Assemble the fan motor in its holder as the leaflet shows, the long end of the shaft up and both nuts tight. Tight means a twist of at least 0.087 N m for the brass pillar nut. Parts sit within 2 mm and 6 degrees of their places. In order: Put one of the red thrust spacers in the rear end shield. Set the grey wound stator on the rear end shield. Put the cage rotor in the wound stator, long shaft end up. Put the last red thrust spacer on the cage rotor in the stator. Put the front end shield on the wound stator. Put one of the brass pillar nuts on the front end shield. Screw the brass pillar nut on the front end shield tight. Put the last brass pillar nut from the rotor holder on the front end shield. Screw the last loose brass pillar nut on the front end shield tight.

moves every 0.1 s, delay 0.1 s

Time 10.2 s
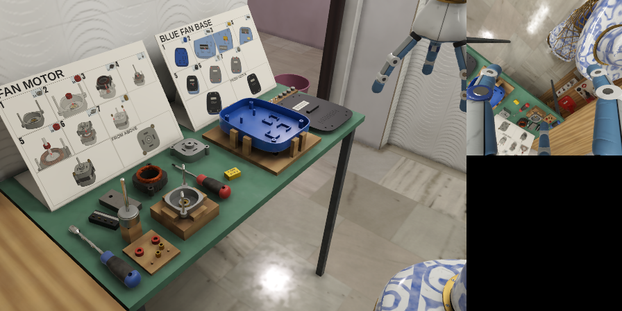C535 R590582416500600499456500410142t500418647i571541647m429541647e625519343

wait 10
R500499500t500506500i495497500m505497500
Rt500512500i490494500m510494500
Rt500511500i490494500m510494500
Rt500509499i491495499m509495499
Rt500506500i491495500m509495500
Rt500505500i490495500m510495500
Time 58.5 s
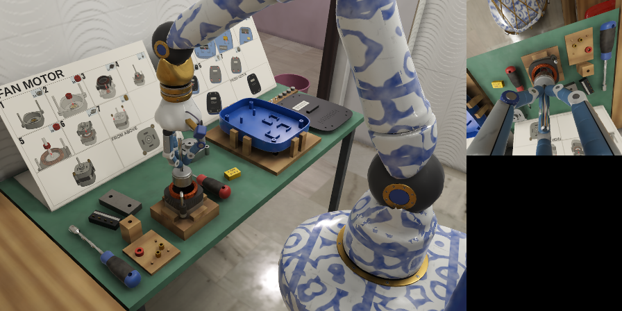C535 R479631425501600500400501495004t500491646i509504647m492505646e541526394

R500504499m508495495
R500503500
R501503500
R501504500
R500504500
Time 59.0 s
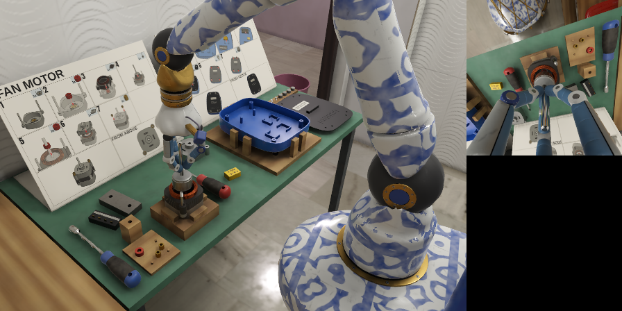C535 R479634424501600500400501495004t500491646i509504647m492505646e540527394

R500503500
R500503500
R500503500
R500504500
R500503500
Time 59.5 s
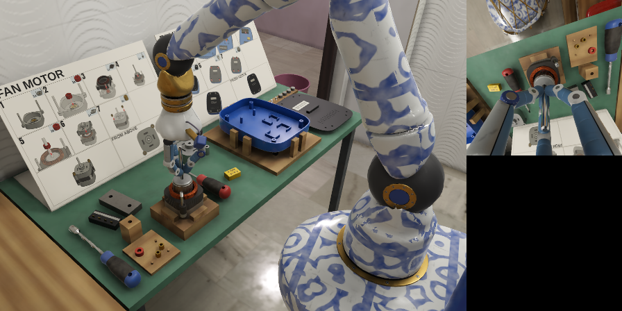C535 R479636424501600500400501495004t500491646i509504647m492505646e539528395

hold
hold
hold
R501503500501500500500
R501507501
R500509500
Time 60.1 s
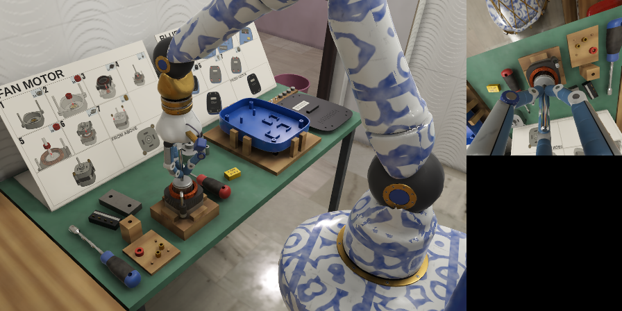C535 R479638425501600500400501495004t500491646i509504647m492505646e538528395

R500510500
R500509500e493503499
R501507500
hold
hold
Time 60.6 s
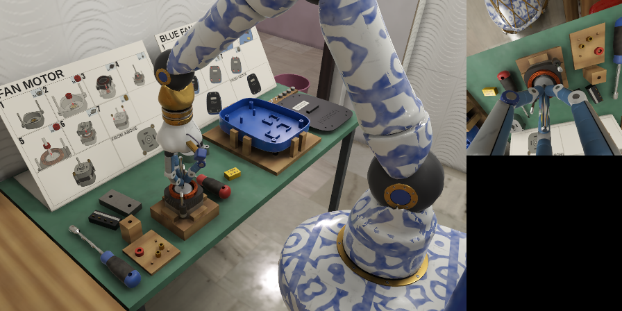C535 R479643425501600500400501495003t500491646i509504646m492505646e535529395

R500500500
hold
R500500500t500505498i494496497m506496497
Rt500502499i498499499m502499499
Rt500499500i501500500m499500500
Rt500499500i501501500m499501500
Rt500498500i502501500m498501500
Rt500498500i502501500
R500499500t500494500i505503500m495503500
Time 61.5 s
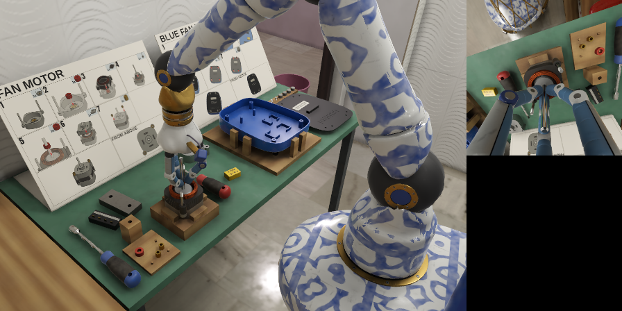C535 R479643425501600500400501495009t500488647i511506647m490506646e535530395

Rt500490500i508505500m491505500
Rt500491500
hold
hold
R500491500i501501500
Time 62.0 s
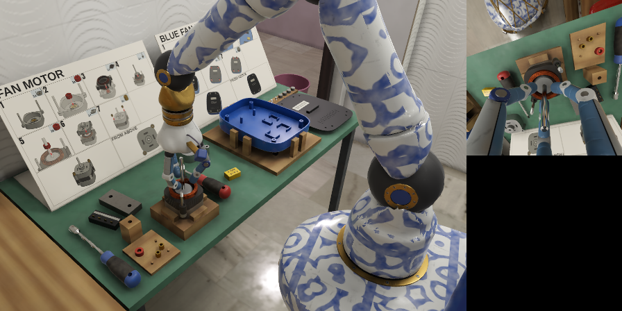C535 R479643425501600500400501495028t500478647i519510647m481511646e535529395

R500482500
R500474500
R500469500
R498466498500498500500
R495468492500496499500
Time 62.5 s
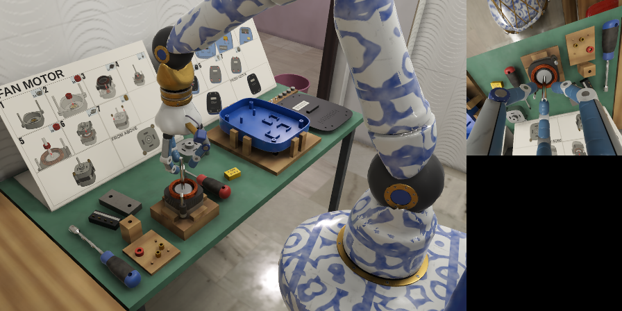C535 R479628424500600501400500494029t500478647i519511647m481511646e542526392

R486478479499491499500
R476489466499485500500
R472500460500482500500
R473510460500480500500
R476521464499479500500
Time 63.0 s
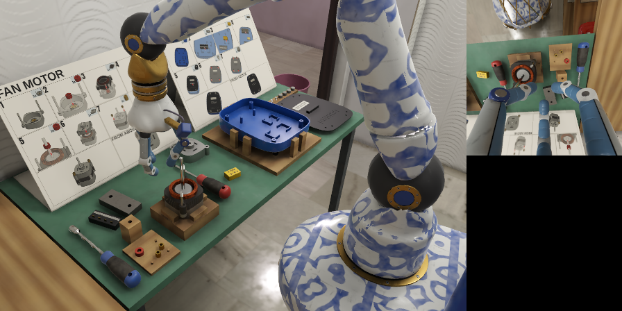C535 R467624407501600501406501466029t500478647i519511647m481511646e538527389

R479531469499478500500
R484539476500478501500
R488544482500480501500
R493545489500482501500
R496543494500485501500
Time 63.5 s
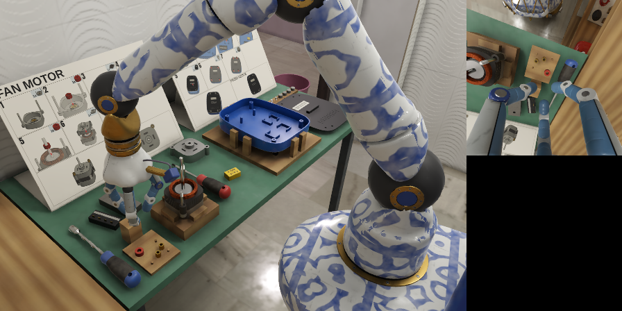C535 R459645395501600500426501433029t500478647i519511647m481511646e524535390

R499535497500489501500
R500523499499493501500
R501511500
hold
hold
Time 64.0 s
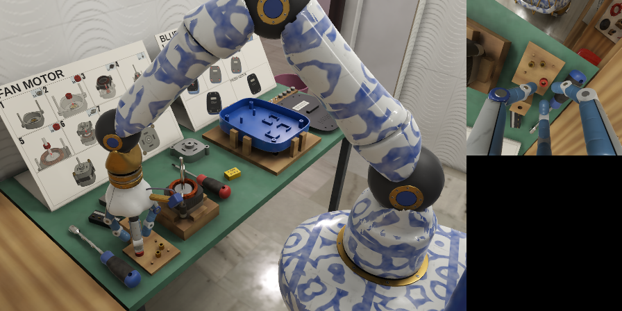C535 R458657394501600500435500424029t500478647i519511647m481511646e519540391

hold
R500500501
hold
hold
R500500501
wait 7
R500499500
R500499499
hold
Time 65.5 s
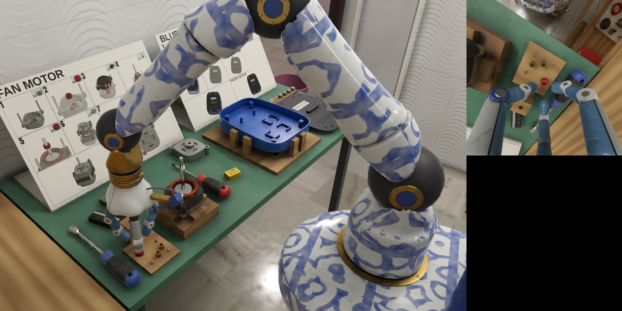C535 R458657394500600500434500425029t500478647i519511647m481511646e519540392

hold
hold
R501508500t500502499i498499499m502499499
R501517499t500505498i493496497m506497497
R500520499501500499500t500501500i498499500m501499500
R500517499t500503499i495497498m504498498
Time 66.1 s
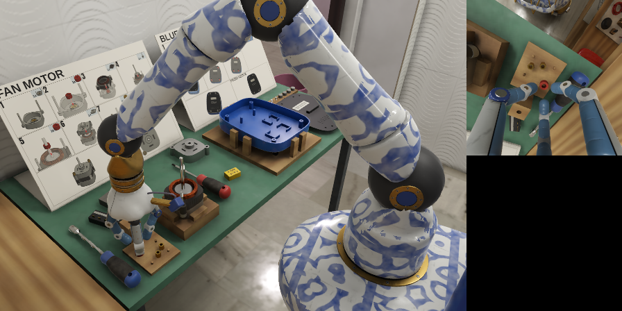C535 R458662394501600500434500425022t500481645i516509645m484509645e516543392

R500510500t500502502i499500502m501500502
R500504501t500503501i498499501m502499501
Rt500503501i498499502
Rt500505500i496498500m503498500
Rt500505500i495497500m504498500
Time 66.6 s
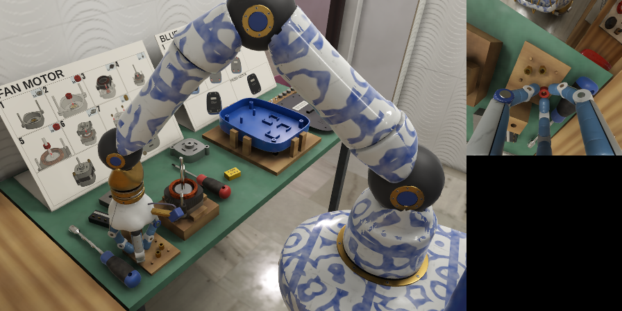C535 R458665394501600501434501425017t500484647i514508647m485509646e514544392

Rt500501499i499499499m501499500
R501498500t500504498i495497497m504497498
R501491500t500507496i490494494m509495495
R500480500t500510495i487492492m512493493
R501467501500498500500
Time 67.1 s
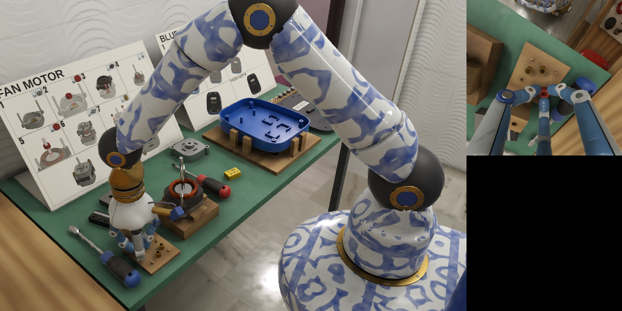C535 R459662394501600501434501425013t500486646i512507646m487508646e517542391

R502457503500496500500i488494493
R505451507499494500500i488495494
R507449512499493500500
R512451518500493500500
R516455524500493499500
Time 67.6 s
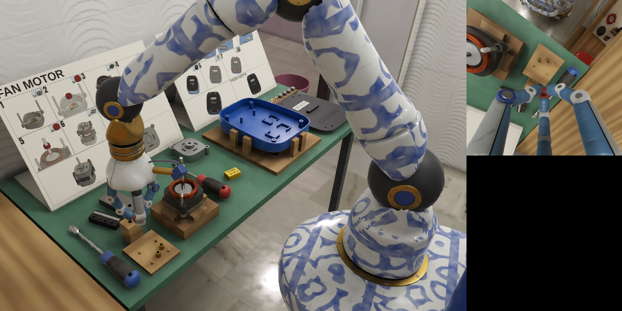C535 R461638398500600500442500419012t500487646i511506646m487508646e532531392

R520463530500493499500
R523471537500493499500
R526480540500494499500
R526488539500495499500
R521494532500496499500
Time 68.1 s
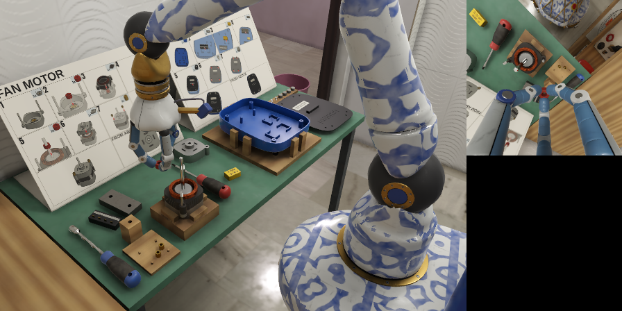C535 R473621416500600500452500412012t500487646i511506646m487508646e545525394

R514498522500497500500
R507500511
hold
Ri488495494m512493493
hold
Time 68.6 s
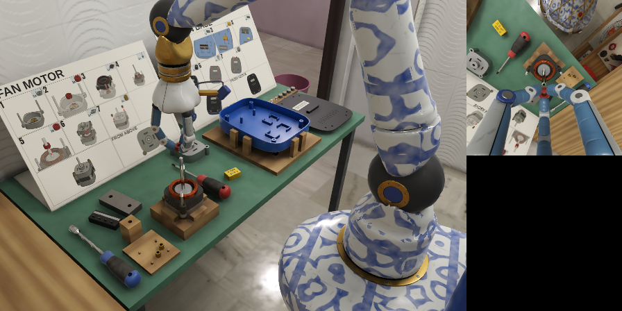C535 R479620424500600500456500410012t500487646i511506646m487508646e547524395

hold
hold
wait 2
R501501500
R501503501
R501504501
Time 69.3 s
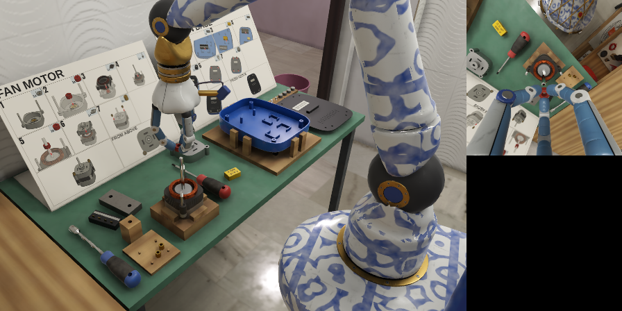C535 R479621424500600500455500410012t500487646i511506646m487508646e547525395

R501504501
R501504500
R500505500
R500505500i488496494m512492493
R500505500
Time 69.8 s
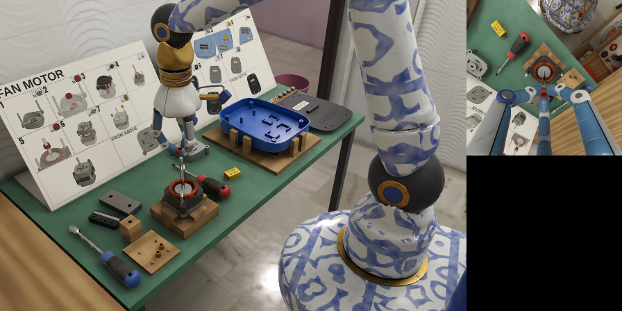C535 R479623425500600500455500410012t500487646i511506646m487508646e546525396

R500505500
R500505500
R500504500
R500504500
R500505500
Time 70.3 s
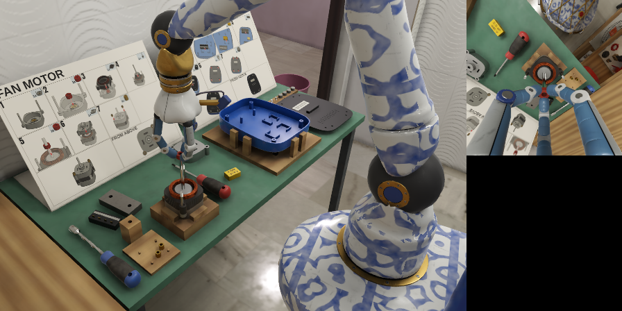C535 R479626425500600500455500411012t500487646i511507646m487507646e545525396

R500505500
R500503500
hold
hold
R500508500
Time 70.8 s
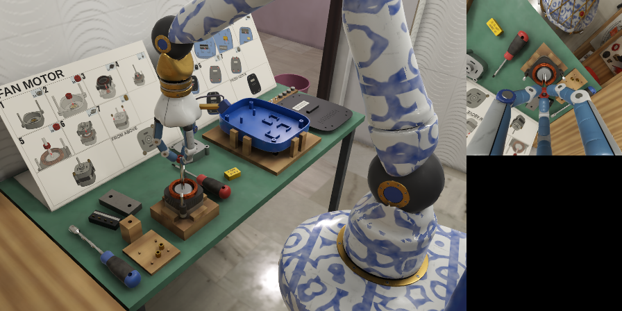C535 R479628425500600500455500410012t500487646i511507646m487507646e544526397

R500517500
R500525500
R501529500500501500500
R501529500
R500525500
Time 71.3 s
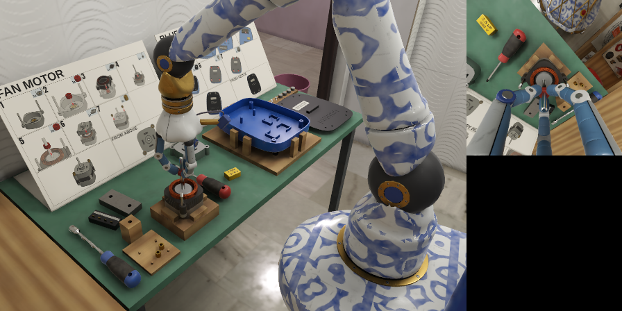C535 R479640425501600499455500411012t500487646i511507646m487507646e539529401

R500518500
R500511500
hold
R500501500
hold
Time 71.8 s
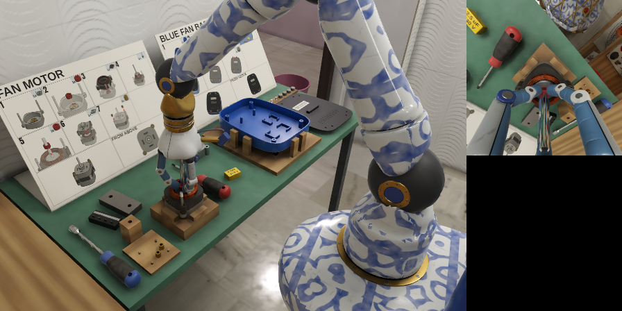C535 R479647425501600500455500411012t500487646i511507646m487507646e536531402

hold
Rt500506497i491497496m510495494
R500499500t500502499i497499499m503498498
Rt500499500i501500500m499500500
Rt500499500i501501500m499500500
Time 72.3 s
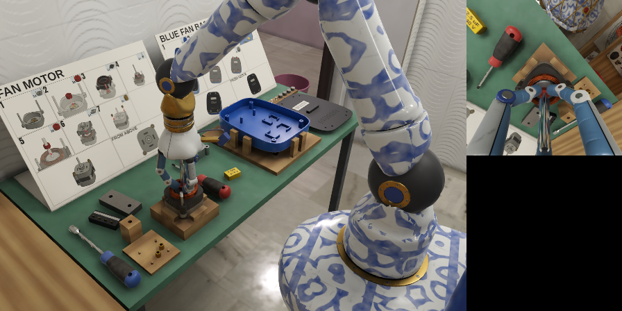C535 R479647425501600500455500411014t500486646i512507647m486508646e536531402

Rt500498500i501501500m499501500
Rt500498500i502501500m498501500
Rt500495500i505503500m496502500
Rt500495500
hold
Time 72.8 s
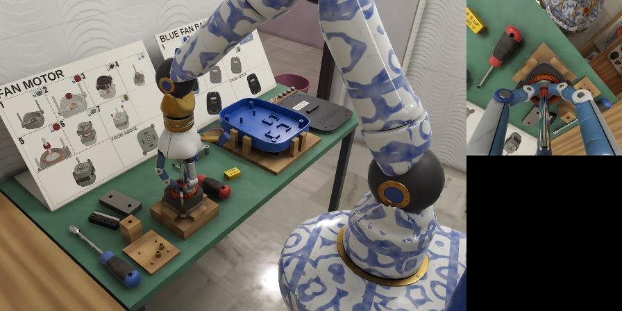C535 R479647425501600500455500411021t500482646i515509647m483509646e536531402

Rt500496501i503501500
R501494500i503501500m498502501
R501484500t500495501i504502500m497502501
R500473500500499500500t500492500i506504500m494504500
R500464501500498499500t500489500i510506500m490506500
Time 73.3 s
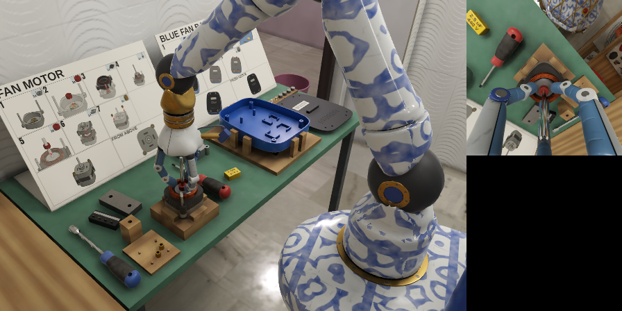C535 R479642424501600500455500411030t500477647i520511646m481511646e540529400

R500456503500496499500t500485500i513508500m486508500
R499451505500495500500t500484500i515509500m484509500
R499452512500494500500t500483500i516510500m484509500
R499456522500493500500t500484500i515509500m485509500
R498471535500493499500m490506500
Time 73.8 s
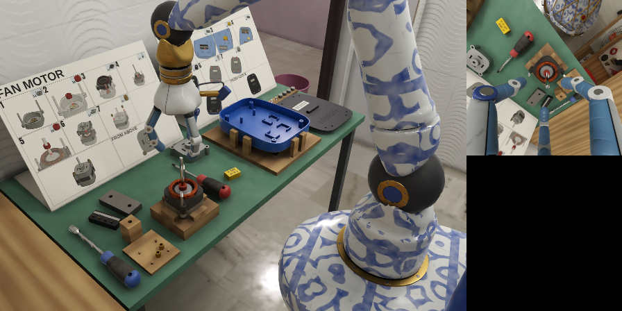C535 R479617429500600500463500407075t500454647i539523647m461523647e548525397

R497488546500493499500
R497498553500492500500
R498501554500492500500
R498503552500492500500
R497507552501492500500
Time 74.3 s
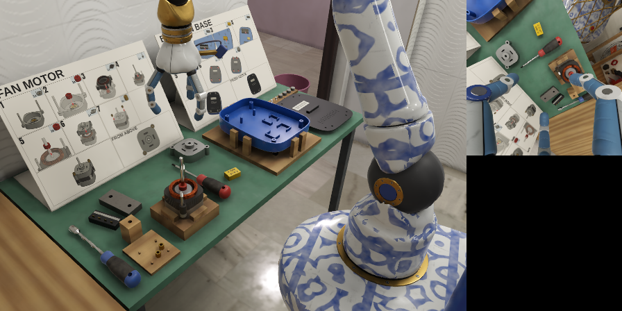C535 R478612454501600499477500403092t500446647i546527646m453527647e541532411

R497515550501492500500
R498523546501492501500
R498532539501492501500
R498540532501492501500
R499546524501493500500
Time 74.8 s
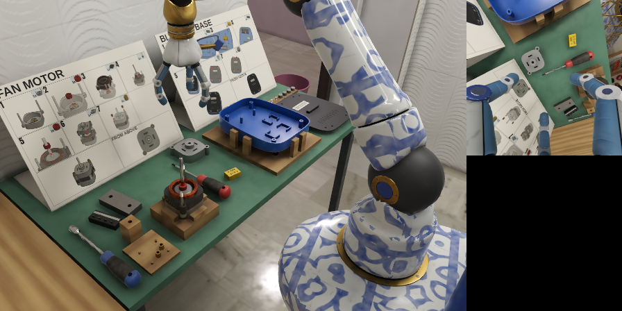C535 R476624479501600499493499400092t500446647i546527646m453527647e534547427

R499550518501494500500
R499550511501494501500e491520512
R499548506501494501500
R499540502501496501500
R500529501501498500500
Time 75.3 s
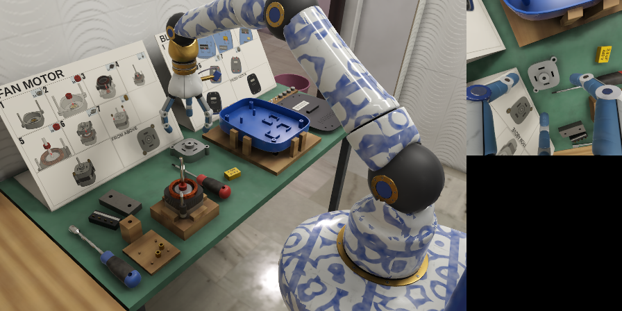C535 R476650486501600499504499400092t500446647i546527646m453527647e530559435

R501516500501499500500
hold
R500500500
hold
hold
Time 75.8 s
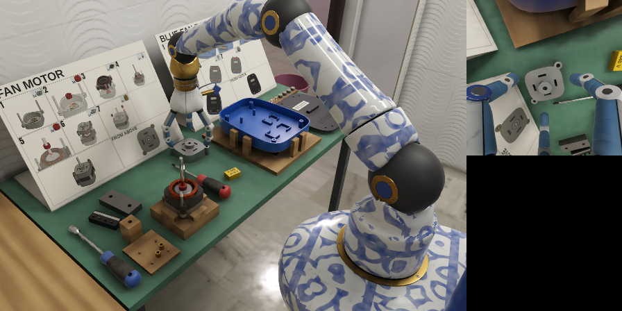C535 R476656487501600500506500400092t500446647i546527646m453527647e529560435

hold
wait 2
R500505500
R501511500499500501500
R501517500
R500520500t500503500i498498500m502499500
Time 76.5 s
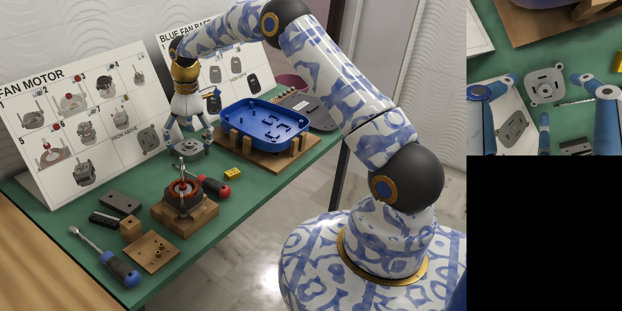C535 R476661487500600499506499400092t500446647i546527646m453527647e529562436

R500518500i496497500m504498500
R500513500t500507500i490494500m510494500
R501507500t500503500i497498500m503498500
R500502500t500508500i496498500m504497500
Rt500502500i497498500m503498500
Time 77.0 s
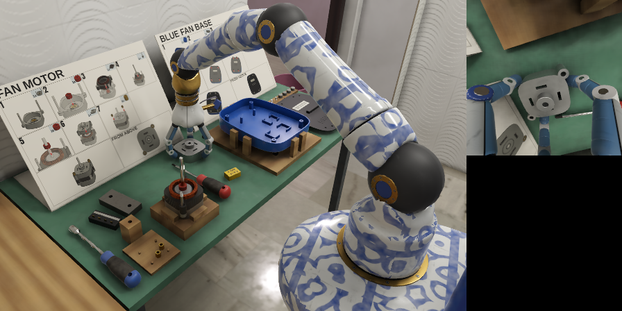C535 R476667487500600499506499400079t500452647i541524646m459524647e528565438

Rt500508499i488493498m512493498
R500500500t500514498i481488496m519489496
Rt500516497i479487495m521488495
Rt500516497
Ri480488495
R500498500
R500491500500501500500
R500481499500504500500
R500468497500510500500
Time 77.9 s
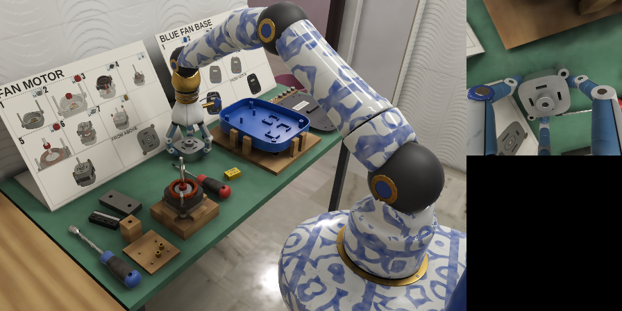C535 R476663487500600499503499400076t500453647i539523646m461523646e528563437

R500457495500515500500
R501452489499520500500
R501453483499524500500
R501455476499527500500
R502458470499529500500
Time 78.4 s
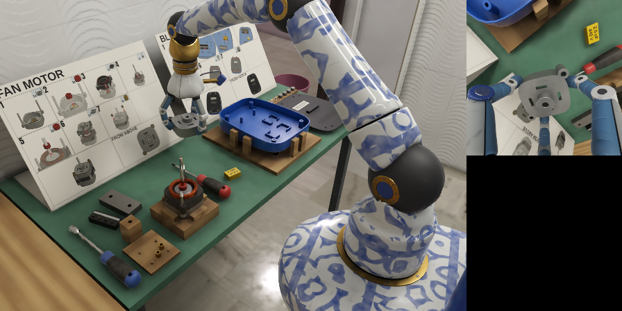C535 R476638479499600499463499407076t500453647i539523646m461523646e532548426

R502464464499530500500
R501470458499531500500
R502475454499531499500
R503480452499530499500
R503485451499529500500
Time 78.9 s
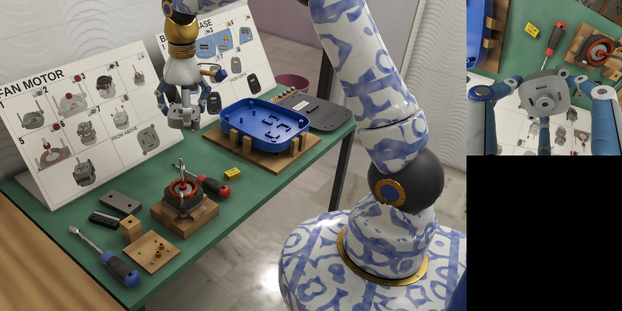C535 R478623456499600500418499442076t500453647i539523646m461523646e538532408

R502489449498529500500
R502492448498526500500
R503496449499524499500
R503503456499520499500
R501509466499514500500
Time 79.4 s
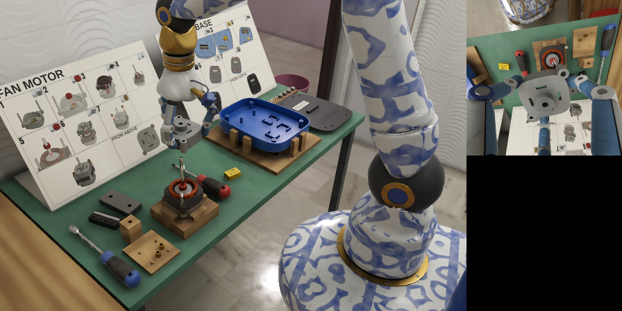C535 R479620430499600500401499487076t500453647i539523646m461523646e545525393

R501515481499508500500
R501516494
R500511500
hold
hold
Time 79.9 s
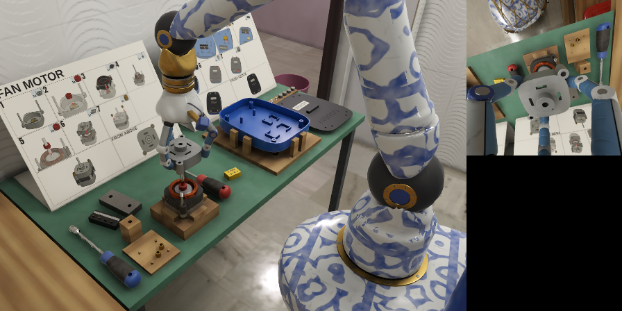C535 R479626425499600500400499494076t500453647i539523646m461523646e544525392

hold
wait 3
R500501500
R500503499500500499500
R500504499
R500505499
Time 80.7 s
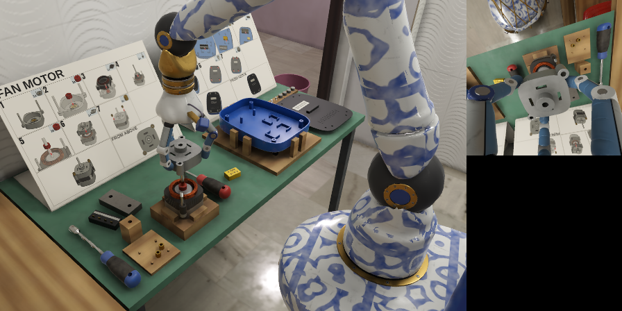C535 R479627425500600500400499494076t500453647i539523646m461523646e543525392

R500505500500500499500
R500505500
R500505500
R500505500i481487495m519487495
R500505500
